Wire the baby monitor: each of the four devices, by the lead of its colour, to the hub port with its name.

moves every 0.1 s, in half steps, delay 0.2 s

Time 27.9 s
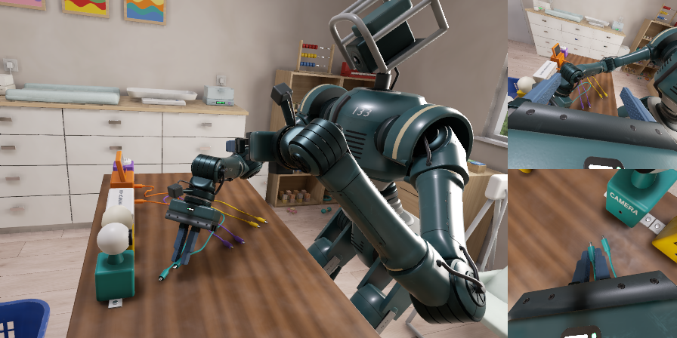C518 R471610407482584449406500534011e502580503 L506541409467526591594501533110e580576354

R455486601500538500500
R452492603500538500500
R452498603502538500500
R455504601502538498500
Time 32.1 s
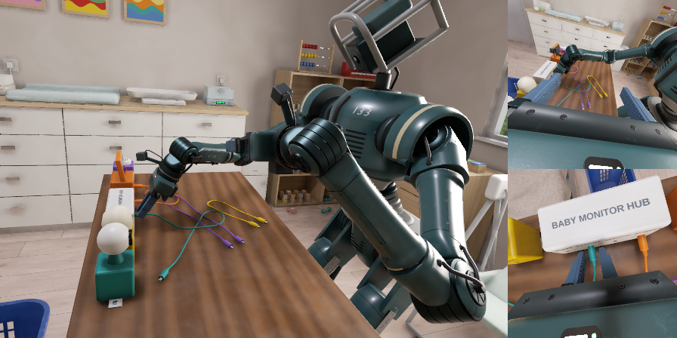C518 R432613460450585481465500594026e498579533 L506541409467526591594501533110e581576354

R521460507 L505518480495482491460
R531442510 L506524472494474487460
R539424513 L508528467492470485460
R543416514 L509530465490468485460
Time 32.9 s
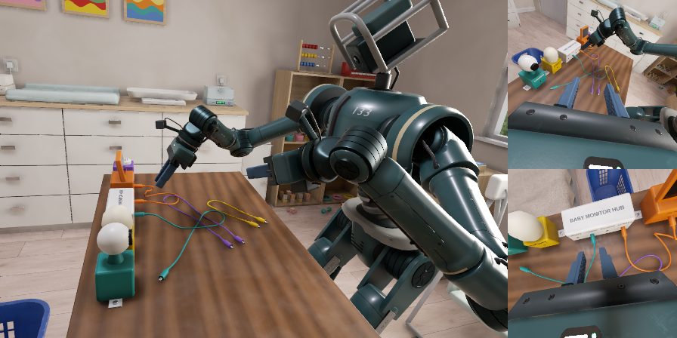C518 R444588464450585481465500594026e495573539 L509550398445541572577491564042e598571348

R510482503e493478509 L509532463490468485500
L509536463490468485500
R500500500 L511540461490468485500
L511544461490468485500
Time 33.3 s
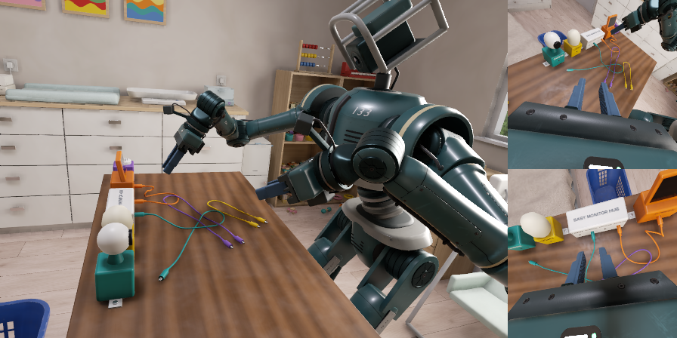C518 R448581466451585482465500594026e492565542 L511558389435554554557488581026e610565346

L513548463492468485500
L513548461490468485500
L513548461490468483500
L515548462490468483500
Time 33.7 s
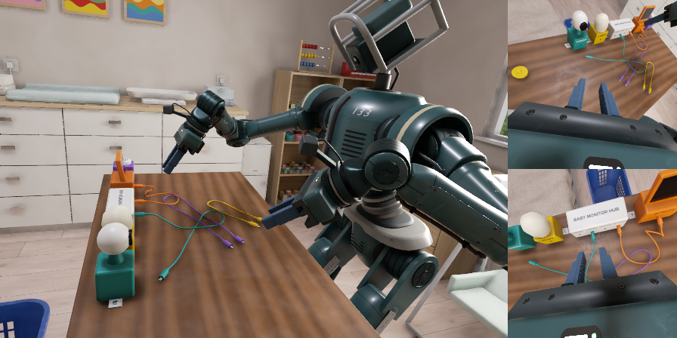C518 R448581466451585482465500594026e492565542 L514568381431565533534489593026e618561346

L515550462490468485500
L515550462490468485500
L515546464490470485500
L514542468492472487500
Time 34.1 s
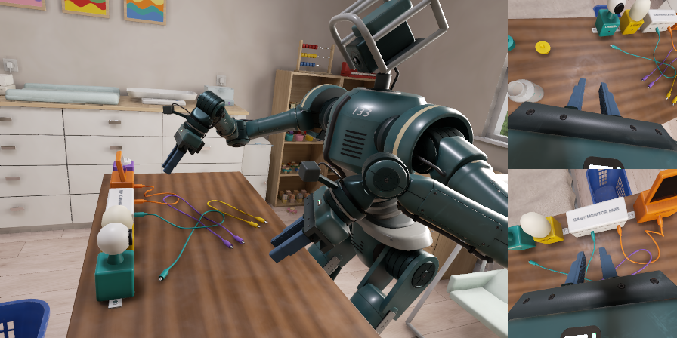C518 R448581465451585482465500594026e492565542 L517578372435575511509493599026e621561347

L511532475493478489500
L508520483497486492500
L505508491499494496500
hold
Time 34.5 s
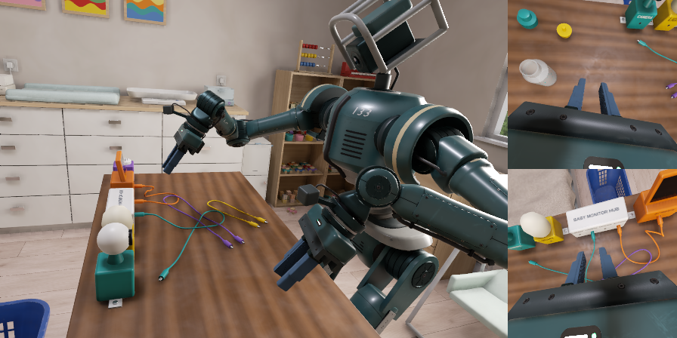C518 R448581465451585482465500594026e492565542 L519587366442581496490499600026e621559347

hold
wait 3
L500502502
hold
hold
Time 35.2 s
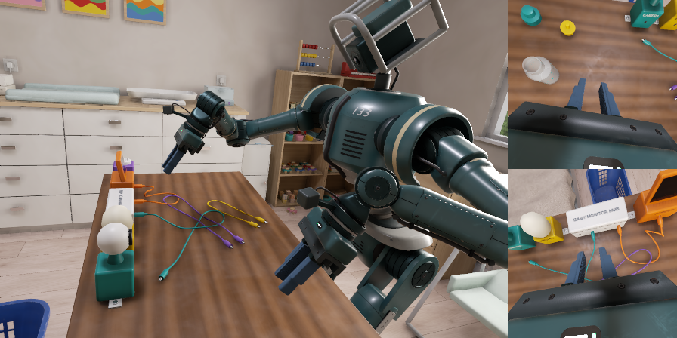C518 R448581465451585482465500594026e492565542 L520587365443582494489499599026e621558347

hold
R501502496500498500500
R503512478502488498500
R509528447503470494500
R517544414503452492500e494498467
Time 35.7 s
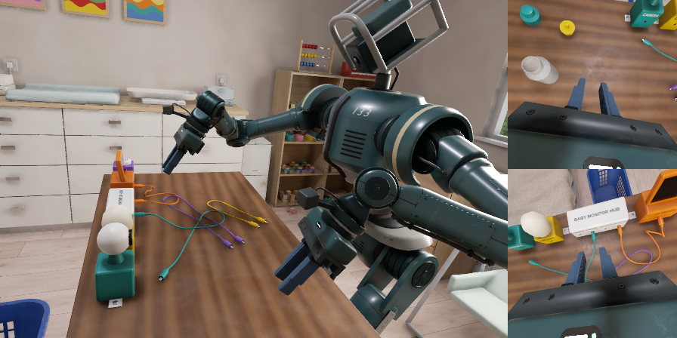C518 R448581465451585481464500593026e492565541 L520587366443582494489499599026e621558347

R529558389501438492500e491494459
R539564374499430494500e493494449 L500500500
R545566369494428497500e495496443
R547562375490432501500e497496443
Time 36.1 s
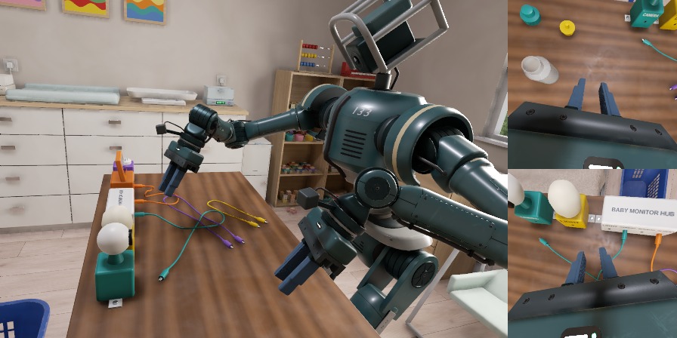C518 R453592445466588466431502573026e491564534 L520588366443582494489499599026e621558347

R541554390489440505500e499494445
R532540409489450509500e500492452
R523530432489462509500e501494464
R512518455491476507500e501496476
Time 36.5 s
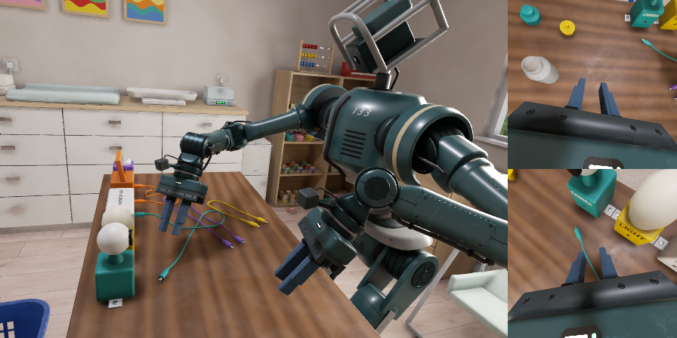C518 R463604419485585449406503533026e490563521 L520587365443582494489499599026e621558347

R505508478496490503500e501498490
R503502494
hold
hold
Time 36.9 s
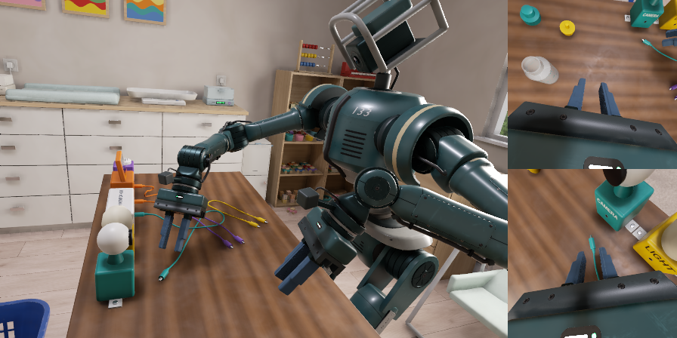C518 R465608411490581443402501518026e490562515 L520587365443582494489499599026e621558346

hold
R497510492
R496520481
R496534471500498500500
R494540467
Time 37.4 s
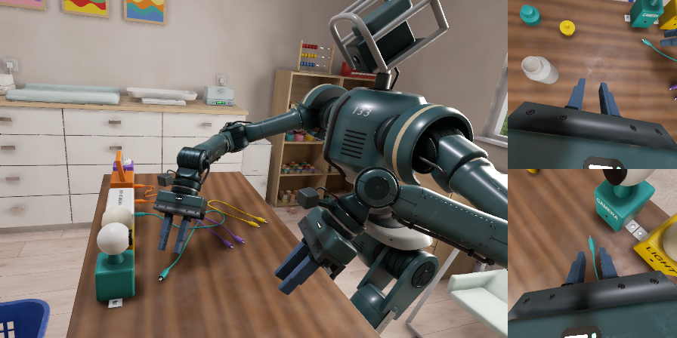C518 R465609410490581443402501519026e490562515 L520587366443582494489499599026e621558347

R495538475
R498530486
R499520494
R498510498
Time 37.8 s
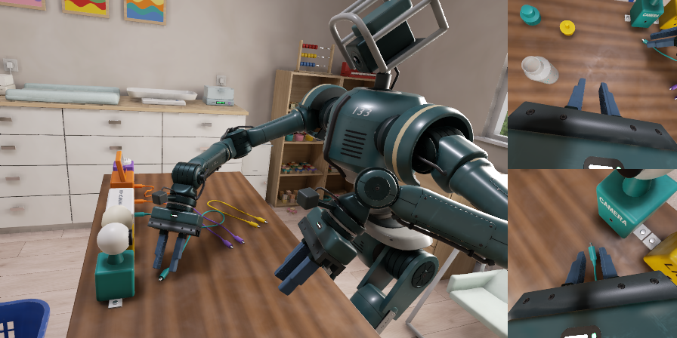C518 R464617404490581443402501518026e493565507 L520587365443582494489499599026e621558347

R500504500
hold
R500504502
R500504502500500500474
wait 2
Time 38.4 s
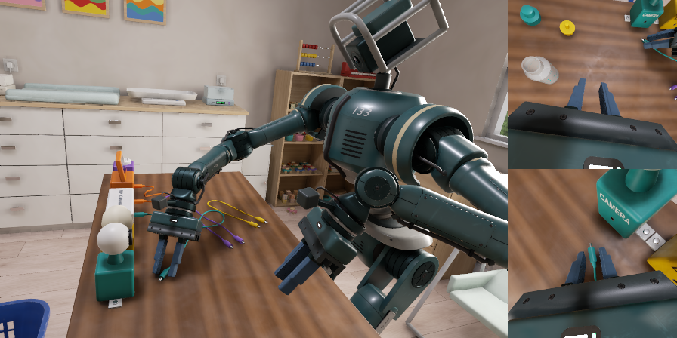C518 R464619404490581442402500518026e494566506 L520587365443582494489499599026e621558347

hold
hold
hold
R498502502
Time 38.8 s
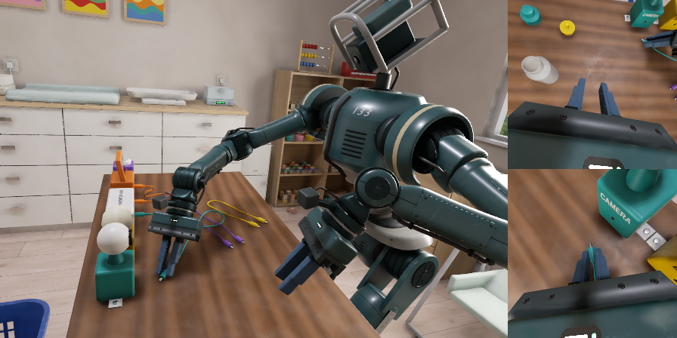C518 R464619404490581442402501518011e494566506 L520587366443582494489499599026e621558347

R502496502500504500500
R507484505500508500500
R517468506500514500500
R521458507500520500500
R518462504500526500500
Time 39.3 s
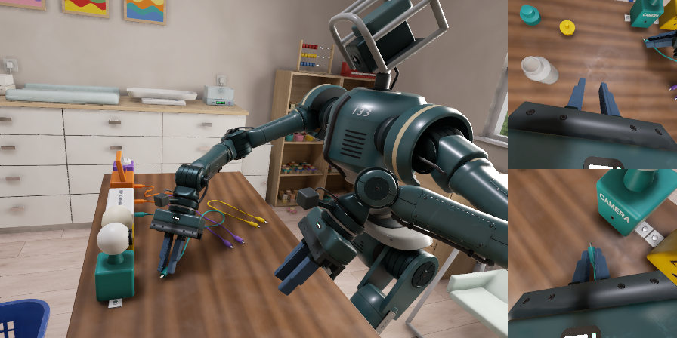C518 R465617405488581443402501522011e493566508 L520587365443582494489499599026e621558347

R512470500500530500500
R505482493500532500500
R499490490500534500500
R497496490500536500500
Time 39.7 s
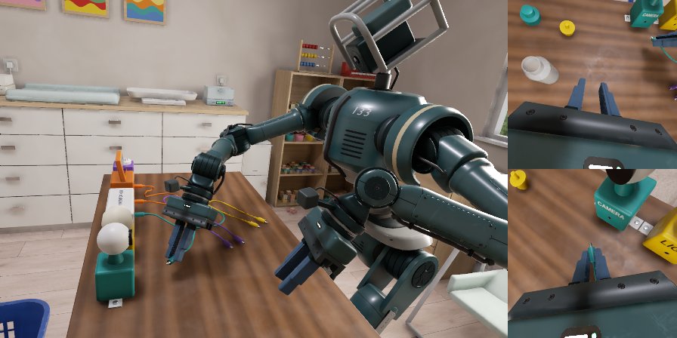C518 R469609405477581446409501541011e492564509 L520587366443582494489499599026e621558347

R497496490500536500500
R497498492500536500500
R497500492500536500500
R497502492500536500500
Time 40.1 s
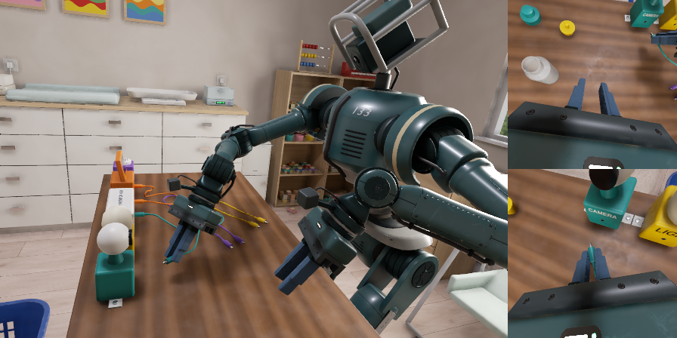C518 R468608403464582455423501563011e493563503 L520587365443582494489499599026e621558347

R497504492500536500500
R495506491500534500500
R493508491500532500500
R485512492500530500500e516486458
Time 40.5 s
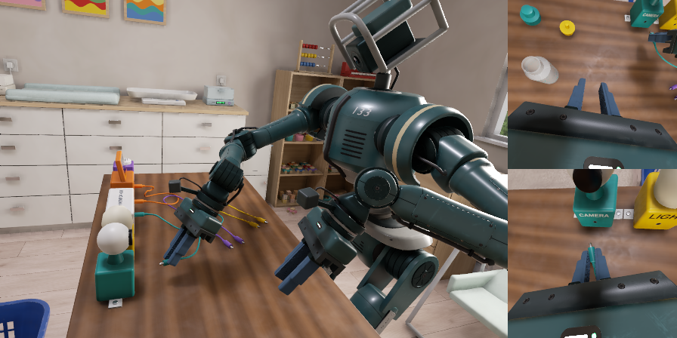C518 R467609401453582467443501582011e496563495 L520587365443582494489499599026e621558346

R479516491500526500500e513478459
R479514493500520500500e513482465
R482512496500512500500e511490479
R490506499
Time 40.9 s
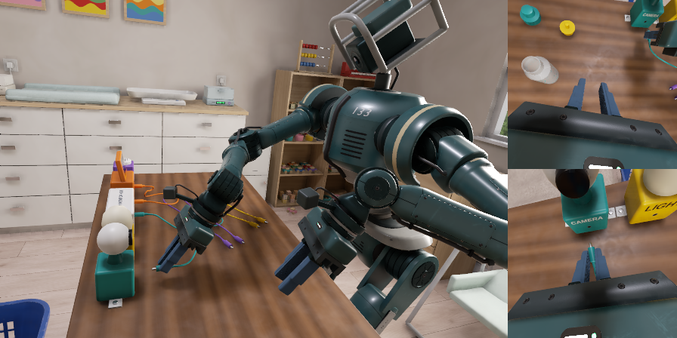C518 R464612399447582478462500592011e500561487 L520587365443582494489499599026e621558346

hold
R500500500
hold
R498500500
R492500497
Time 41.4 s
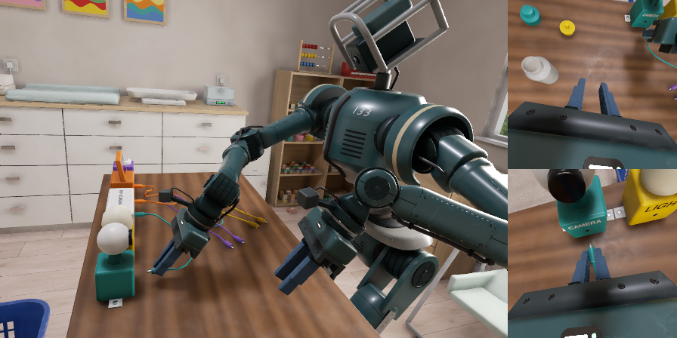C518 R462613399447582480465500594011e502560484 L520587365443582494489499599026e621558347

R485500494500502500500
R479500491
R475500489
R475500491
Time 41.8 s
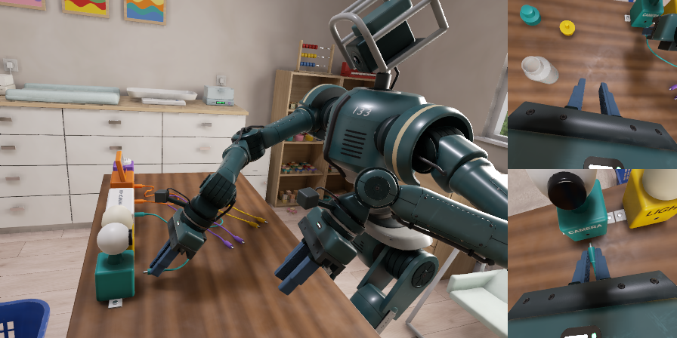C518 R459613398446582480466500594011e502559482 L520587365443582494489499599026e621558347

R479498493
R479498493
R475496493
R475496493
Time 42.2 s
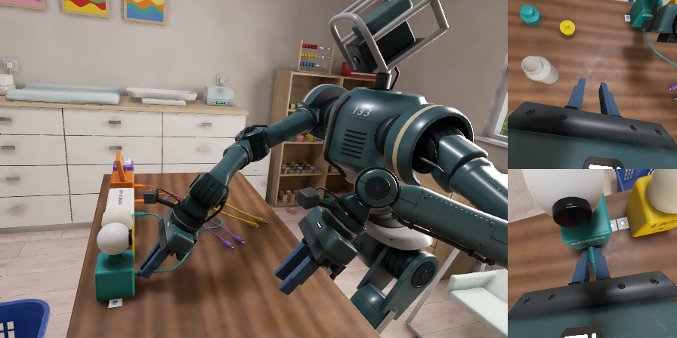C518 R455613396447583481466500594011e505558478 L520587366443582494489499599026e621558347

R473496492
hold
hold
hold
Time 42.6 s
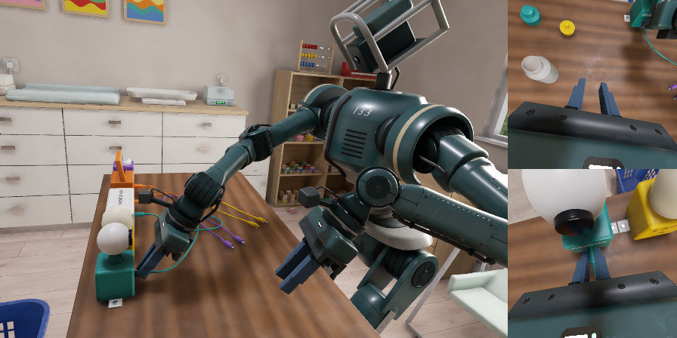C518 R454613395448583481466500594011e507556475 L520587366442582494489499599026e621558347

R486496496
R492498499
R496498499
R500498500
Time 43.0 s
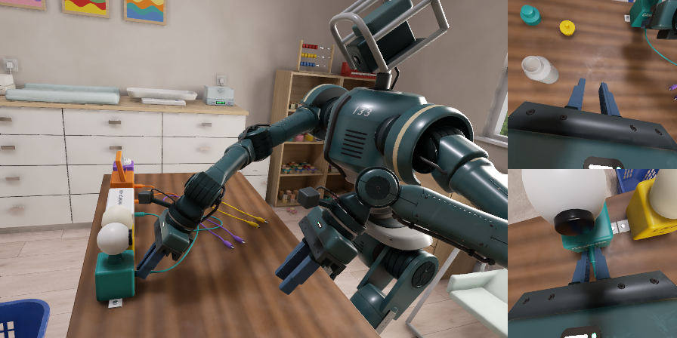C518 R454613395448583481466500594011e507556476 L520587366443582494489499599026e621558347

hold
R500498500
hold
hold
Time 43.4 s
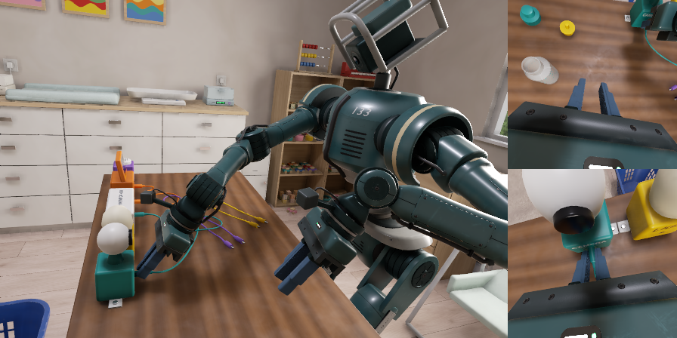C518 R454613395446582480466500594011e506557477 L520587365443582494489499599026e621558346

R500498500500500502515
hold
hold
hold
R504496501500498500500
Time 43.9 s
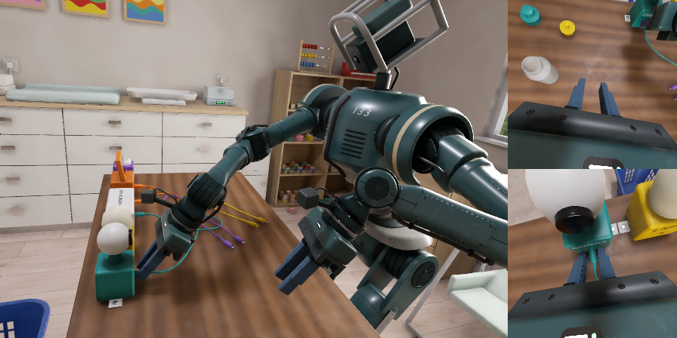C518 R454613395446582480466500594025e506557477 L520587365443582494489499599026e621558347

R510488503500494498500
R517476506500488498500
R525466509500482500500
R530464516502476500500
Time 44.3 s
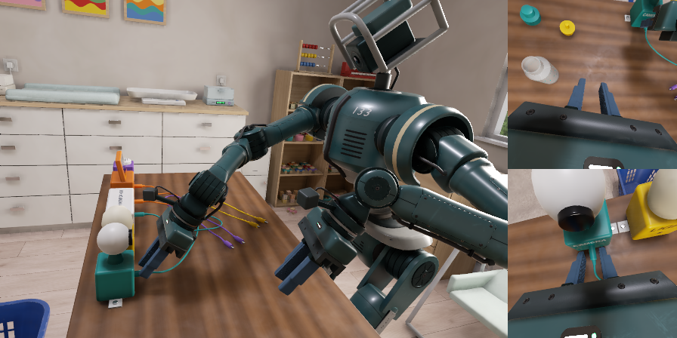C518 R455611396447582478462500593026e504557479 L520587365443582494489499599026e621558347

R531472524502470498500
R528484532502466498500
R528492536500464500500
R527494538500462500500
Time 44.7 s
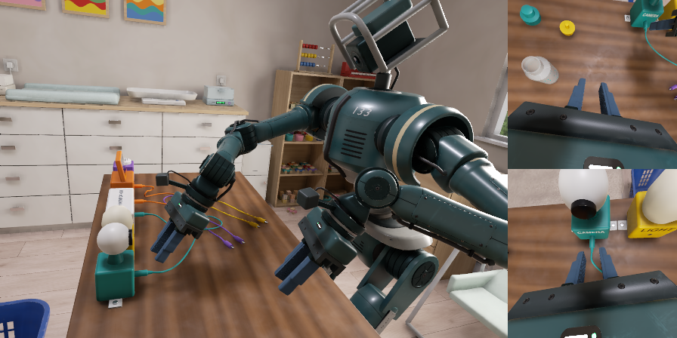C518 R462604400452582469445500583026e496556490 L520587365443582494489499599026e621558347

R527496538502462498500
R527496538502464498500
R527494538502464498500
R527494538502464498500
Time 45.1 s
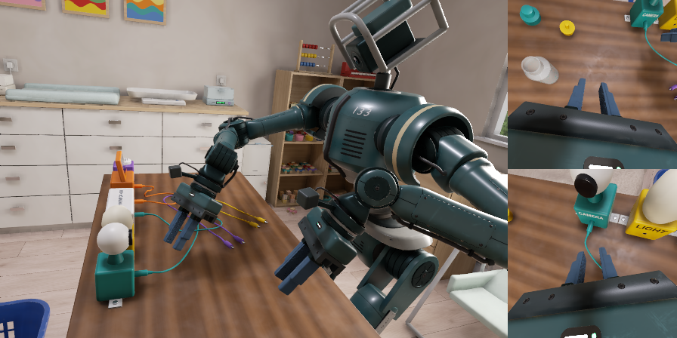C518 R468603409463583457424499565026e490557506 L520587366443582494489499599026e621558347

R527494538500464500500
R527496538500462500500
R527496538502462498500
R527498538502464498500
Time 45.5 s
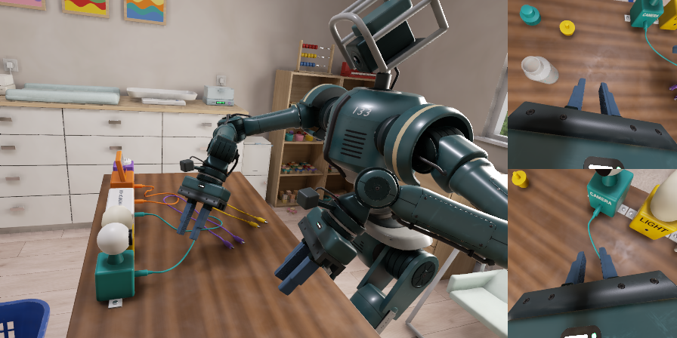C518 R474601418476583449409499541026e488557519 L520587365443582494489499599026e621558347

R527502538502464498500
R527506538502462498500
R525508538500462500500
R526510536500464500500
